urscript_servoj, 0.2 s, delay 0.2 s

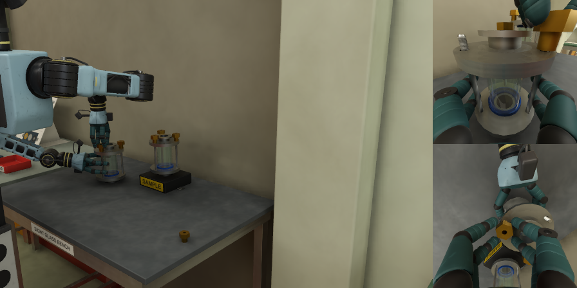R joints 79 17 -93 94 -101 85 -132, 432 3 175, 0 0 -100, 87 50 0, 21, tips 19 -19 131, 19 18 131, -19 19 131, -19 -19 131. L joints 18 39 -66 89 -142 -16 -92, 469 22 74, 62 -77 -17, -78 -63 0, 84, tips 19 50 132, 19 -51 132, -19 -51 132, -19 50 132. Torso joints 840. Base. Camera -738 -1191 617, 84 48 -27, 50 -87 0
servoj([1.3868, 0.2891, -1.6157, 1.6328, -1.7594, 1.4836, -2.3094]) # right
rq_move(208) # right
set_thumb([0.019, -0.019, 0.131]) # right
set_index([0.019, 0.018, 0.131]) # right
set_middle([-0.019, 0.019, 0.131]) # right
set_ring([-0.019, -0.019, 0.131]) # right
servoj([0.3181, 0.6771, -1.1593, 1.5601, -2.4852, -0.2719, -1.6068]) # left
rq_move(62) # left
set_thumb([0.019, 0.050, 0.132]) # left
set_index([0.019, -0.051, 0.132]) # left
set_middle([-0.019, -0.051, 0.132]) # left
set_ring([-0.019, 0.050, 0.132]) # left
set_torso([0.840])
set_base([0.000, 0.000, 0.0000])

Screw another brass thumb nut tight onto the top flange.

servoj([1.3867, 0.2892, -1.6164, 1.6335, -1.7580, 1.4839, -2.3203]) # right
rq_move(231) # right
set_thumb([0.019, -0.014, 0.131]) # right
set_index([0.019, 0.012, 0.131]) # right
set_middle([-0.019, 0.015, 0.131]) # right
set_ring([-0.019, -0.014, 0.131]) # right
servoj([0.3172, 0.6795, -1.1581, 1.5639, -2.4835, -0.2676, -1.6062]) # left
rq_move(97) # left
set_thumb([0.019, 0.028, 0.132]) # left
set_index([0.019, -0.020, 0.131]) # left
set_middle([-0.019, -0.023, 0.131]) # left
set_ring([-0.019, 0.024, 0.131]) # left
set_base([0.000, 0.000, 0.0002])
